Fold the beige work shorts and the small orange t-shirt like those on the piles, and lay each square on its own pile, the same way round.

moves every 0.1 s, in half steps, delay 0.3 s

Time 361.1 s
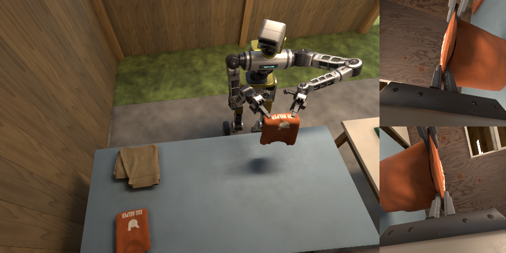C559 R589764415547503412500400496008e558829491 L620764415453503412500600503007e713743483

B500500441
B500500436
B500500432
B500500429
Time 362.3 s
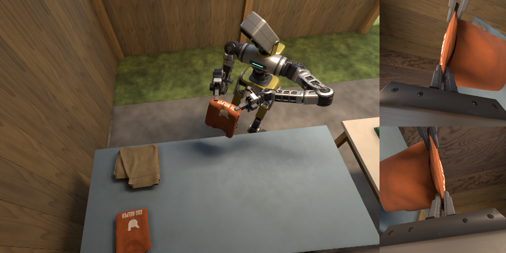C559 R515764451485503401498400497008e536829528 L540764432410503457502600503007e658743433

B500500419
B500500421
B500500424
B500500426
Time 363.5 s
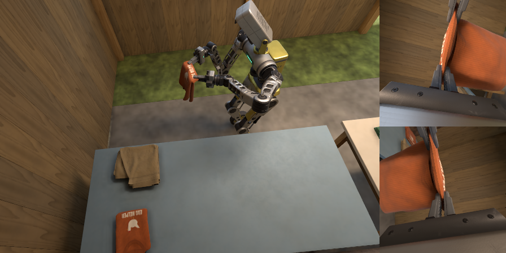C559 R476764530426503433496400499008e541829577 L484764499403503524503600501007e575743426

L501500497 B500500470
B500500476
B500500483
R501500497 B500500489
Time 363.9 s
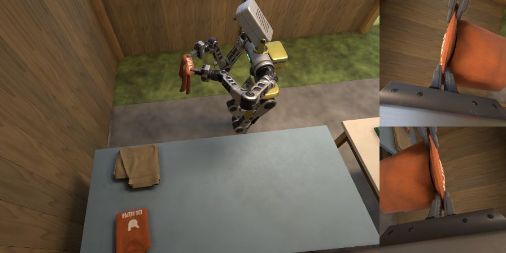C559 R475764544419503442496400500008e546829585 L480764514406503535503600500007e559743431

hold
R500500500500498500500 B503500500
R500500500 B509500501
L499500498 B515500500
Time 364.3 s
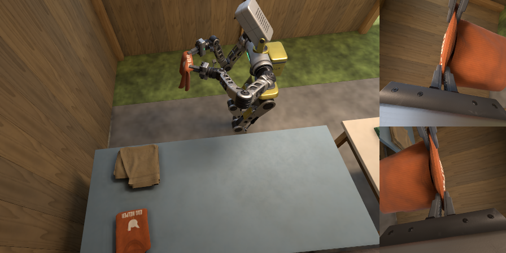C559 R476764552415503447496400500008e549829589 L478764521408503540503600500007e553743434

B521500500
B527500500
B533500500
B538500500
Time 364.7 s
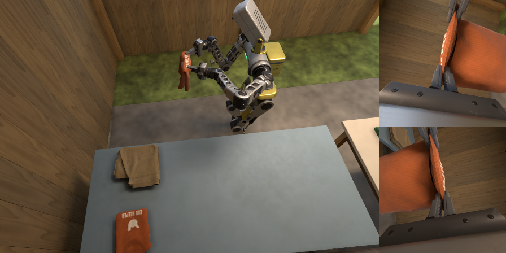C559 R472764551416503446496400500008e545829589 L475764520408503540503600500007e550743433

B543500500
B548500500
B552500500
B556500501
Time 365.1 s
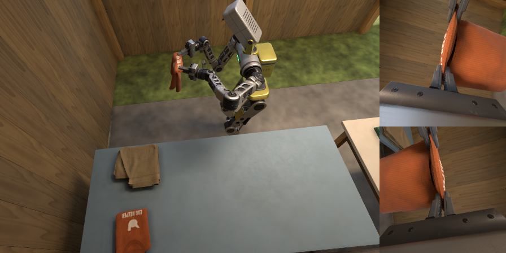C559 R456764550416503446496400500008e531829587 L458764519408503540503600500007e536743432

B560500501
B563500500
B565500500
B568500500
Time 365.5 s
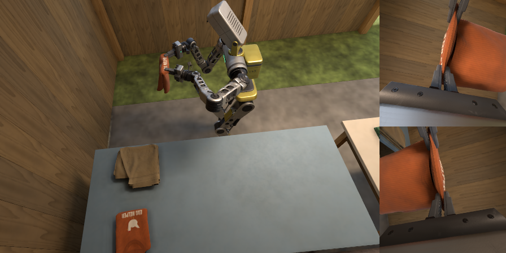C559 R432764548416503446496400500008e508829586 L435764517408503540503600500007e513743430

B570500501
B571500501
B571500500
B572500500
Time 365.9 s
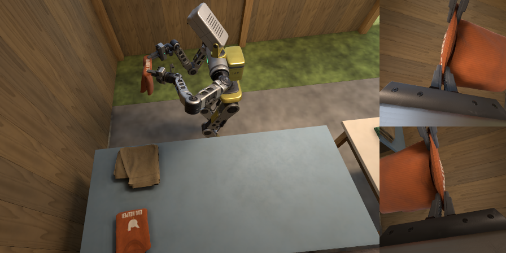C559 R406764545416503446496400500008e479829583 L409764514408503540503600500007e484743428

B572500501
B570500501
L500500500 B569500500
B567500500
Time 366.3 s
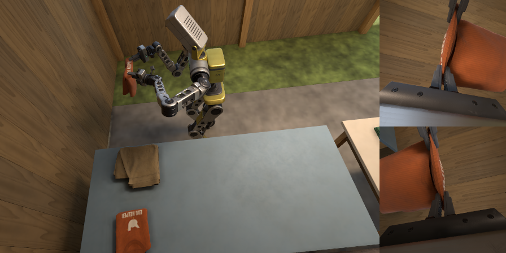C559 R370764542416503446496400500008e447829580 L373764511408503540503600500007e453743425

B565500500
B562500501
B558500501
B554500500
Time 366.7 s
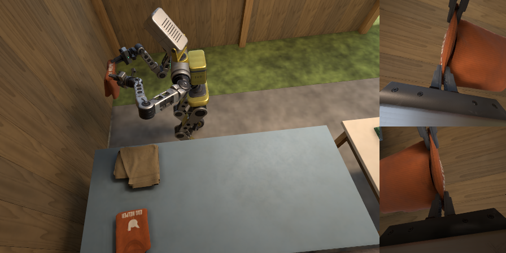C559 R340764539416504445496400500008e417829578 L342764508408503540503600500007e422743422

B550500500
B546500500
B541500500
B536500500
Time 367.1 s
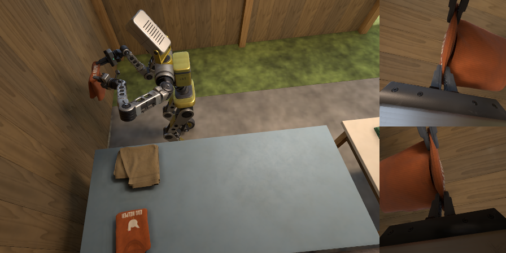C559 R314764537416503445496400500008e390829575 L317764506408503539503600500007e396743420

B531500501
B525500501
B518500500
B512500500
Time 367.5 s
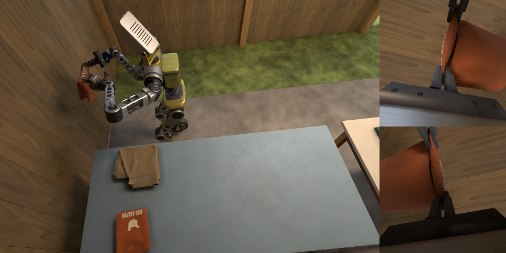C559 R299764536416503445496400500008e372829574 L301764505408503539503600500007e377743418

B507500500
B503500502
B503500507
B506500515
